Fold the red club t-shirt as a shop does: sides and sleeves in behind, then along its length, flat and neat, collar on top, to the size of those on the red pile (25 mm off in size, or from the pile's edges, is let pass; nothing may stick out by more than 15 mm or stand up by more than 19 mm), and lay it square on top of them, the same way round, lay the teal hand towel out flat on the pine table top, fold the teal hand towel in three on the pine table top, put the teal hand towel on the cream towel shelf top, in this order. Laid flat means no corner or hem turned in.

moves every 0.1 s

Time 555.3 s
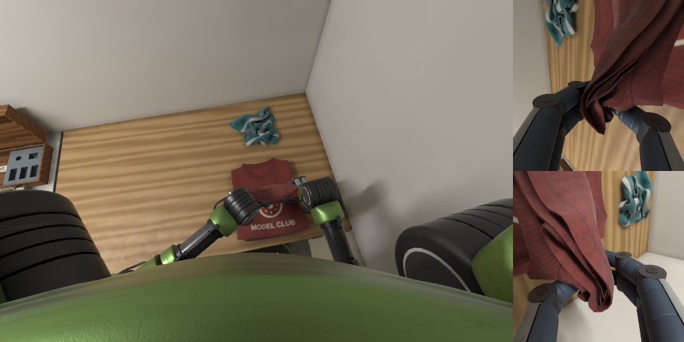C567 R537705321487575565486434574002t500490646i512509648m488510647e565649217 L486705312488575565514566426000t500510645i512494647m488495647e424653235 E500568

hold
hold
R500499497
hold
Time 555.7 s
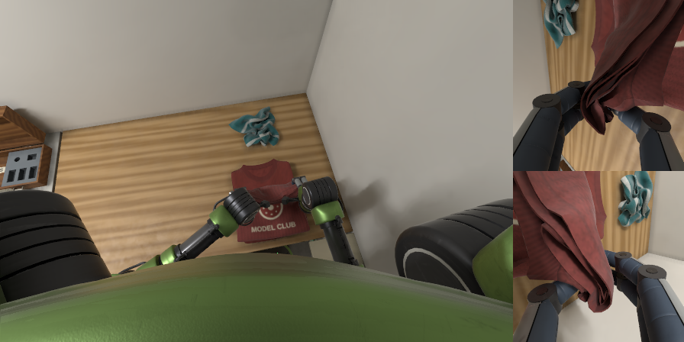C568 R537706320487575564486434574002t500490646i512509648m488510647e566649214 L486706311488576564514565426000t500510645i512494647m488495647e424652232 E500568

hold
hold
hold
hold
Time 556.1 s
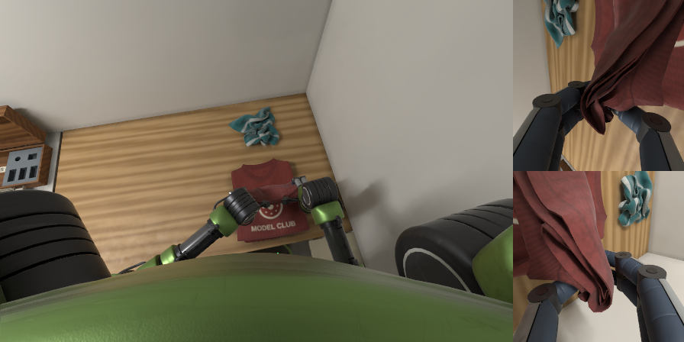C568 R537706321487575565486434574002t500490646i512509648m488510647e565649215 L486706311488576564514565426000t500510645i512494647m488495647e424652233 E500568

hold
hold
hold
R499504503497500499500 L499504503497500499500
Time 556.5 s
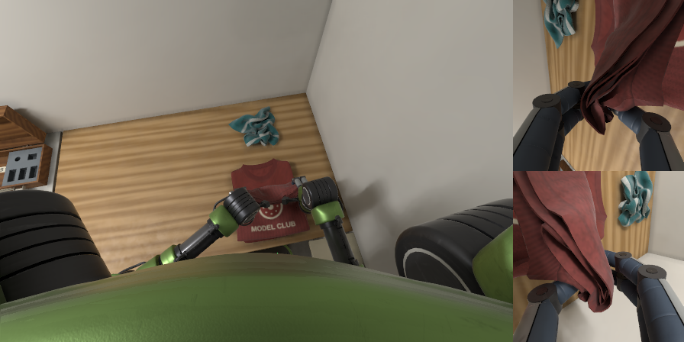C568 R537706320487575564486434574002t500490646i512509648m488510647e565649215 L486706311488576564514565426000t500510645i512494647m488495647e424652233 E500568

R499511507494500498500 L499510507494500499500
R498519513489500498500 L498518513490500498500
R497525518486500497500 L497525517486500498500
R496528521483500497500 L496529520483500497500
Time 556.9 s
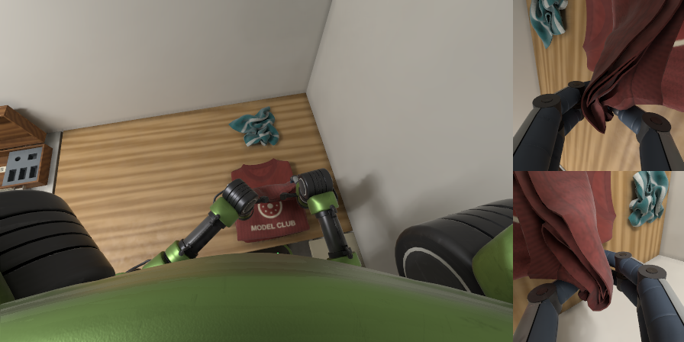C568 R536711324489582556485443581002t500490646i512509648m488510647e562652224 L485711315489582556515557419000t500510645i512494647m488495647e430654234 E500568

R496531522482500497500 L496531520482500497500
R496531520481500497500 L496531519482500496500
R497530518481500496500 L497530518482500497500
R497527516482500496500 L497528517482500497500
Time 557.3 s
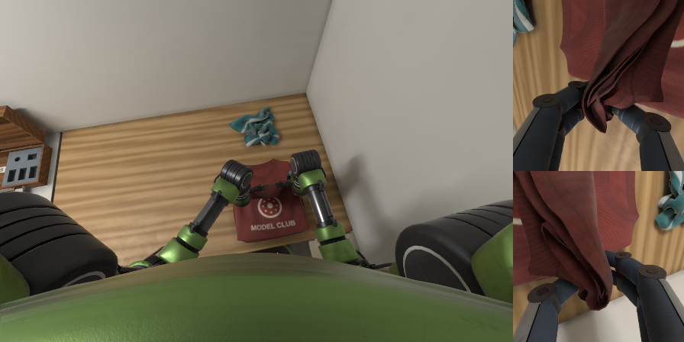C568 R535723331493593536483463591002t500490646i512509648m488510647e557656243 L484723321493593537517537409000t500510645i512494647m488495647e440656242 E500568

R497525515483500497500 L497526515483500497500
R497523513484500497500 L497523513484500497500
R497520511486500498500 L497520510486500497500
R498515507489500498500 L498515508489500498500
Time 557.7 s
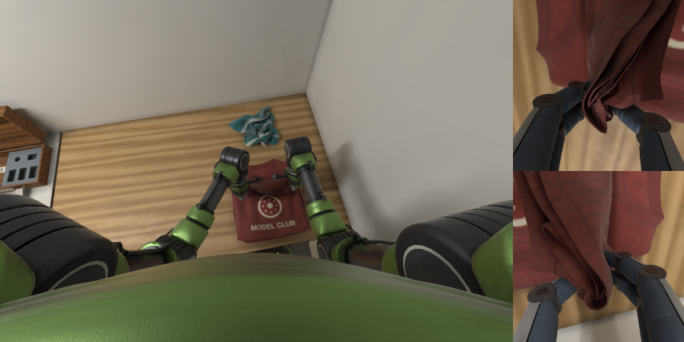C568 R534732335497598517481482597002t500490646i512509648m488509647e553656260 L483732325497598517518518403000t500510646i512494646m488495647e447656255 E500568

R499510505492500499500 L498511505492500499500
R500505501 L499506502
hold
hold
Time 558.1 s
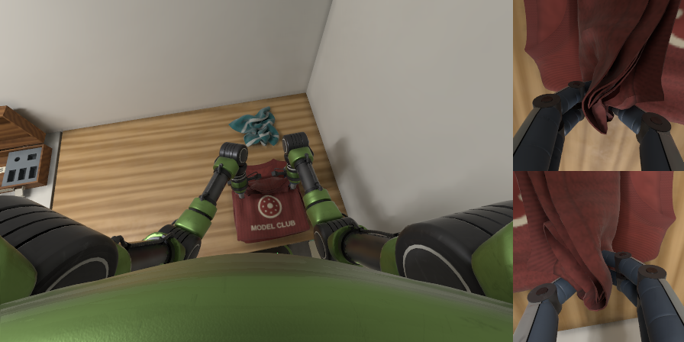C568 R534735336498599510481489598002t500490647i512509648m488509647e551655266 L483735326498599510519510402000t500510646i512494646m488495647e449656260 E500568

hold
hold
hold
hold
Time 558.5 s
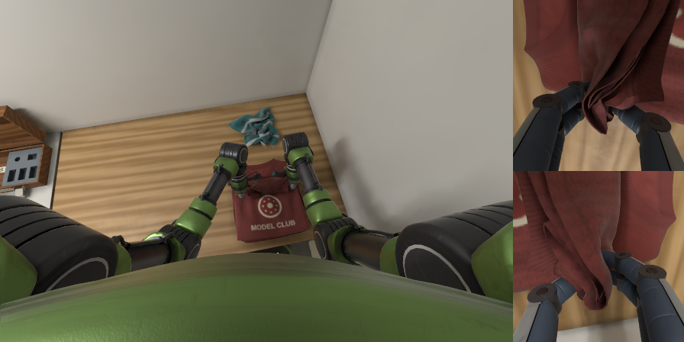C568 R534735336498599511481489598002t500490647i512509648m488509647e551655266 L483735327498599510519511402000t500510646i512494646m488495647e449656260 E500568

hold
hold
R499500502499500499500 L500500501499500499500
R499501505498500499500 L499501505
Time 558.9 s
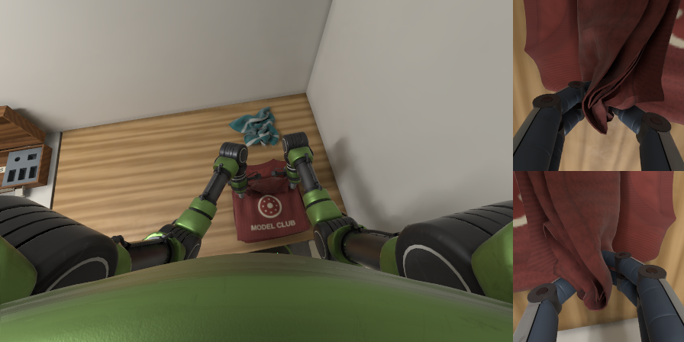C568 R534735337498599510481490598002t500490647i512509648m488509647e551655267 L483735327498599510519510402000t500510646i512494646m488495647e449656261 E500568

R498502509 L499502509498500499500
R498503511497500500500 L498502512497500500500
R498503512497501500500 L498503514497501500500
R498504512496501499500 L497504514497501500500
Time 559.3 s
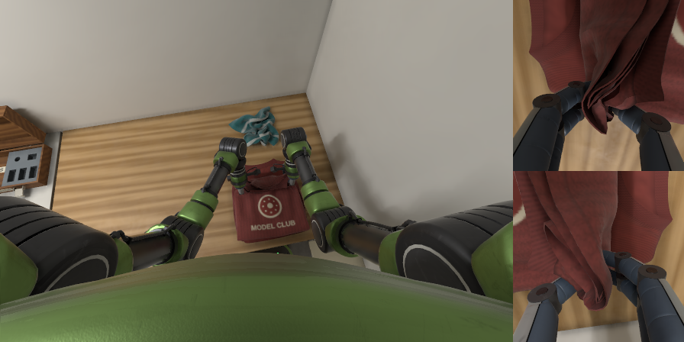C568 R533736341498600507482493598002t500490647i512509648m488509647e550653273 L482736331499600507518507402000t500510646i512494646m488495647e451655266 E500568

R498505511497501499500 L497505513497501499500
R498506510497500499500 L498506511497501499500
R498506508 L498506509497501500500
R498505507498501500500 L499506507
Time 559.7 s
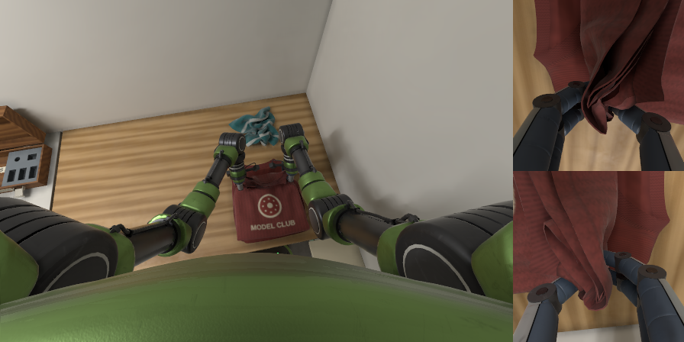C568 R533738344500600503482497598002t500490647i512509648m488509647e548651280 L481738335499600503517503402000t500510646i512494646m488495647e453653273 E500568

R499505505498501500500 L499505505498500500500
R500504503 L500504504
L500503502
hold
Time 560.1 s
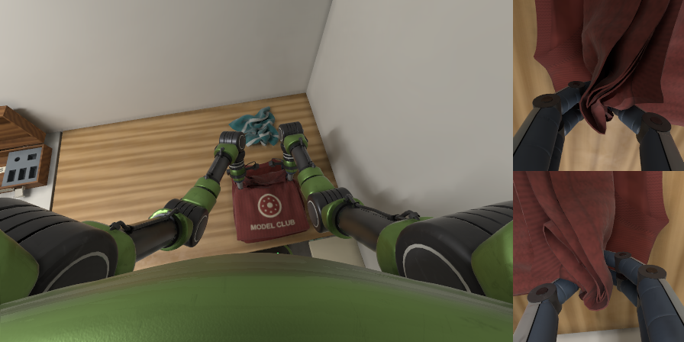C568 R533740346500600502483498599002t500490647i512509648m488509647e547649284 L481740337500600501517501402000t500510646i512494646m488495647e453652276 E500568

hold
hold
hold
hold
R499500501t500528484i500479489m500479490 L499500501t500474485i500519490m500521489
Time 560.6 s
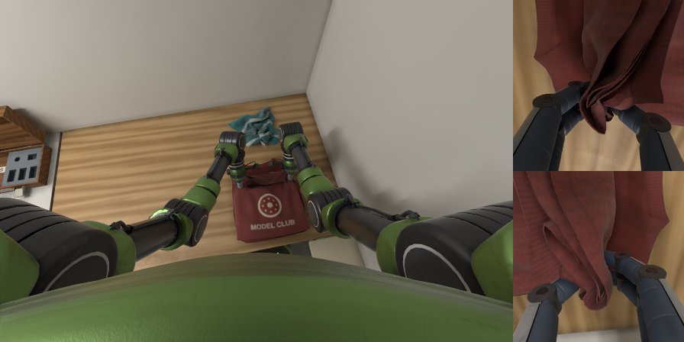C568 R533740346500600502483498599002t500490647i512509648m488509647e547649285 L481740337500600501517501402000t500510646i512494646m488495647e454652277 E500568

R499500502t500508494i500497496m500497497 L499499502t500493495i500500497m500501496
R499500503t500484499i500518499m500518500 L499499503t500517499i500479500m500480499
R499499503t500475500i500523500m500523500 L499499503t500525500i500477500m500478499
R499499504t500473500i500526500m500525500 L499500503t500528501i500472500m500471500
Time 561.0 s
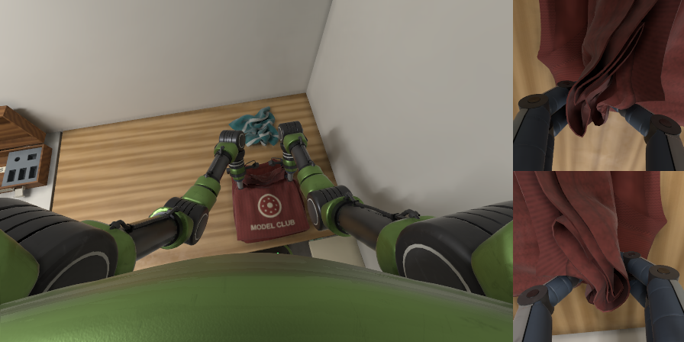C568 R532740347500600502483498599027t500478646i512521647m488522647e547649286 L481740338500600501517501402025t500523645i512480646m488481646e454652278 E500568

R499499503t500485500i500515500m500514500 L499499503t500514500i500485500m500483500
R499499503t500496499i500506499m500505499 L499499503t500504500i500493500m500492500
R499498502 L499499503
R499498503t500501500i500499500m500499500 L499499503
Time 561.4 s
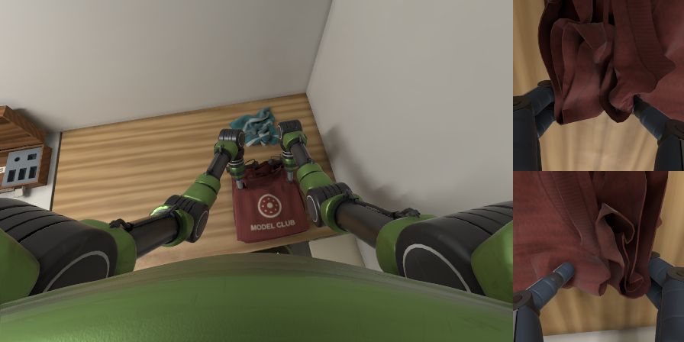C568 R532740348500600502483498599054t500464645i512535646m488535646e547648287 L481740339500600501517501402053t500536645i512465646m488465646e454651279 E500568

R499499503 L499499503
R499499503 L499499503
R499499503 L499499503
R499499503 L499499503
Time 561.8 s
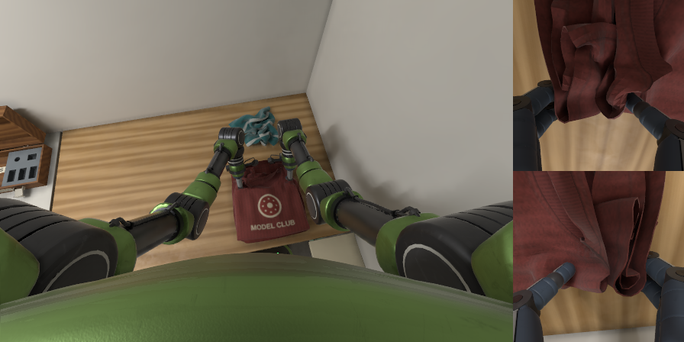C568 R532740350500600501483498599053t500464645i512535647m488534647e546647289 L480740341500600501517501402053t500536645i512465646m488465646e454650280 E500568

R499499503 L499499503
R500499503 L499499503
R500499503 L499499503
hold
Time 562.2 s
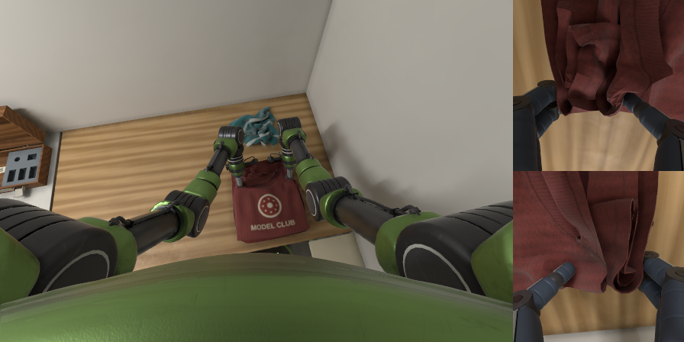C568 R531739351500600501483499599053t500464645i512535647m488534647e546646291 L480739342500600501517501402053t500536645i512465646m488465646e454650282 E500568

hold
hold
hold
hold
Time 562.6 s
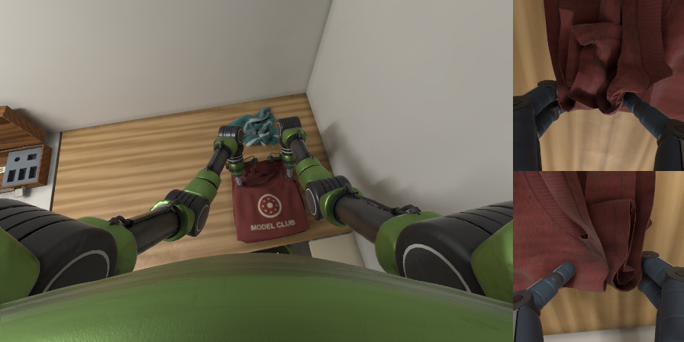C568 R531739351500600502483498599053t500464645i512535647m488534647e546646291 L480739342500600501517501402053t500536645i512465646m488465646e454650282 E500568

hold
L500499498
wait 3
L500499499
hold
hold
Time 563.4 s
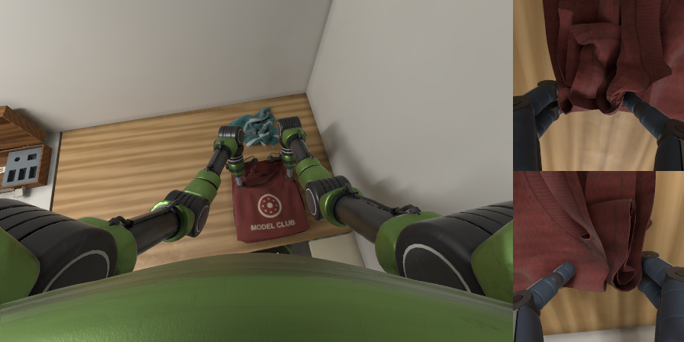C568 R531739351500600502483498599053t500464645i512535647m488534647e546646291 L480739342500600501517501402053t500536645i512465646m488465646e454650282 E500568

R499497500505500501500t500496500i500504500m500505500 L500497500505500501500t500505500i500496500m500495500
R498496500509500502500t500492500i500508500m500508500 L500495500510500502500t500508500i500493500m500492500
R498494500513500502500t500493500 L500494499513500502500i500493500
R498493499514500502500 L500494499514500502500
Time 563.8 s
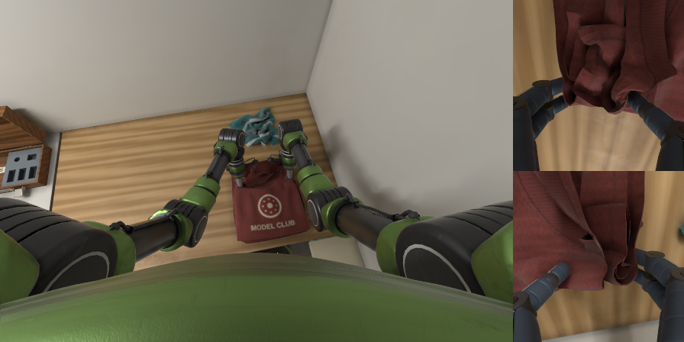C568 R531738352498599512483488598066t500458645i512541647m488541647e547649285 L480738342498599512517513402067t500543645i512459646m488459646e453652276 E500568

R499493499514500502500 L500494499513500502500
R499494499514500503500 L500495499513500503500
R499495499514500503500 L500495498513500503500
R499495498514500503500 L500495497514500503500
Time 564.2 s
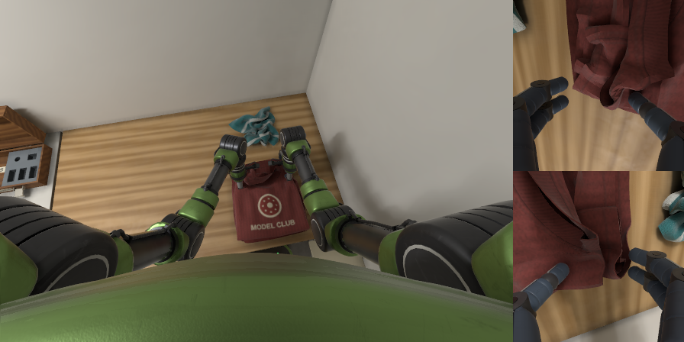C568 R530736353494596529484471594068t500457645i512542647m488542647e549653274 L480736343494596528516529406068t500543645i512458646m488458646e451654267 E500568

R499495496513500502500 L500494496514500502500
R499495495513500502500 L501495495514500502500
R499495495514500502500 L501495495514500502500
R499496496513500503500 L501496495513500502500
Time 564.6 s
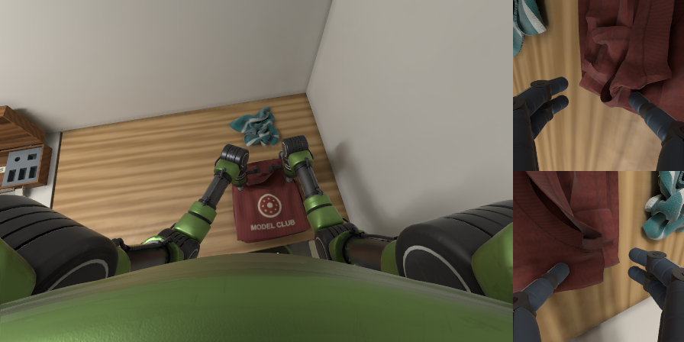C568 R530735352492590544485455588068t500457645i512542647m488542647e552655263 L480734342492590544515545412069t500543645i512458646m488458646e448656258 E500568

R500497497509500502500 L500497497509500502500
R500498498 L500498498
hold
hold
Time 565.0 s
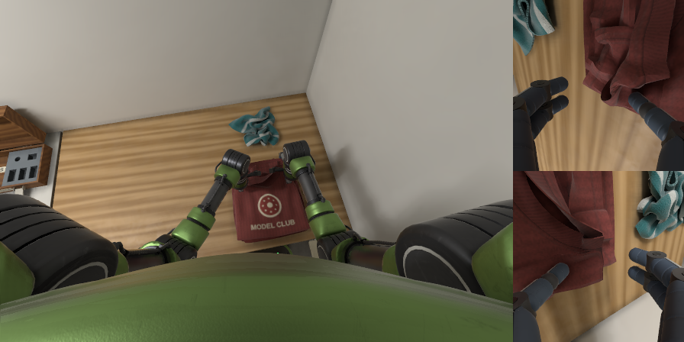C568 R530734352491587549486450586068t500457645i512542647m488542647e553656258 L480734342490587549515550415069t500543645i512458646m488458646e447656254 E500568

hold
hold
hold
hold
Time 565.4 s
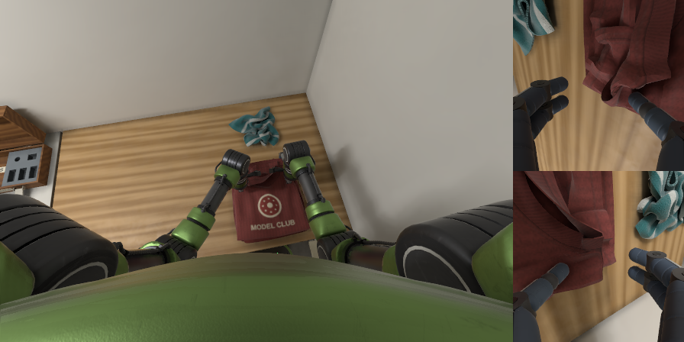C568 R530734351491587549485450586068t500457645i512542647m488542647e553656258 L480734342490587549515550415069t500543645i512458646m488458646e447656254 E500568

R500501499496500499500t500508500i500492500m500492500 L500502499496500499500t500491500i500509500m500509500
R500503500491500498500t500512500i500488500m500488500 L500504499491500498500t500488500i500512500m500512500
R500505501487500498500t500511500i500488500m500489500 L500505499487500497500t500488500i500512500m500512500
R501505500486500498500t500508499i500494499m500494499 L500505499486500497500t500493499i500506499m500506499
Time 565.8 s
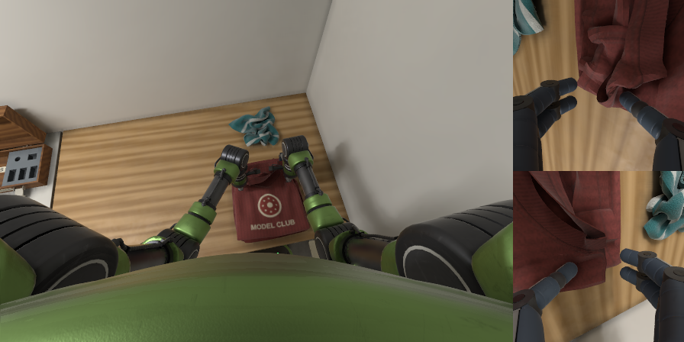C568 R530735352492592539485460590046t500468645i512531647m488531647e552655263 L480735342493592539516540410046t500532645i512469646m488469646e448656258 E500568

R501504500486500497500t500503500i500498500m500497500 L500504499486500497500t500498500i500502500m500502500
R501503500486500497500t500508498i500494499m500493499 L500503498486500498500t500492498i500506499m500506499
R501503500486500497500t500517495i500487497m500487497 L500502497486500498500t500483496i500513498m500513498
R501503500486500498500t500499500i500500501m500501500 L500502498486500497500t500498500i500502500m500502500
